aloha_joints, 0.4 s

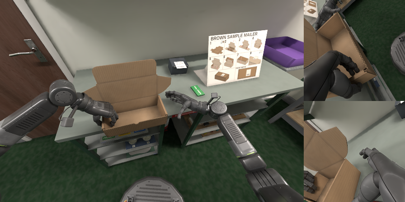R joints 26 29 -23 88 108 -55 11, 482 -68 898, -32 93 -17, 95 32 0, 96, tips 14 -36 107, 21 129 108, 4 127 110, -13 128 106, -31 120 90. L joints 38 61 -33 123 84 -80 -23, 358 226 892, -5 13 -99, -32 94 14, 23, tips 15 -26 124, 23 -64 126, 6 -65 126, -10 -41 65, -22 -40 58. Torso joints 270. Base. Head 3 45. Camera 101 5 1357, 66 4 -75, 6 -100 0
[0.663, 1.067, -0.583, 2.155, 1.471, -1.392, -0.406, 0.24, 0.015, -0.026, 0.124, 0.023, -0.064, 0.126, 0.006, -0.065, 0.126, -0.010, -0.041, 0.065, -0.022, -0.040, 0.058, 0.457, 0.503, -0.402, 1.534, 1.888, -0.951, 0.187, 1.00, 0.014, -0.036, 0.107, 0.021, 0.129, 0.108, 0.004, 0.127, 0.110, -0.013, 0.128, 0.106, -0.031, 0.120, 0.090, 0.270, 0.000, 0.000, 0.000, 0.055, 0.790]

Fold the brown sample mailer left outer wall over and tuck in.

[0.663, 1.068, -0.583, 2.154, 1.470, -1.392, -0.406, 0.22, 0.015, -0.027, 0.125, 0.023, -0.063, 0.126, 0.006, -0.065, 0.126, -0.010, -0.041, 0.065, -0.021, -0.040, 0.058, 0.450, 0.494, -0.416, 1.555, 1.867, -0.929, 0.203, 1.00, 0.015, -0.036, 0.107, 0.021, 0.130, 0.107, 0.004, 0.130, 0.108, -0.013, 0.131, 0.105, -0.030, 0.125, 0.084, 0.270, 0.000, 0.000, 0.000, 0.056, 0.790]
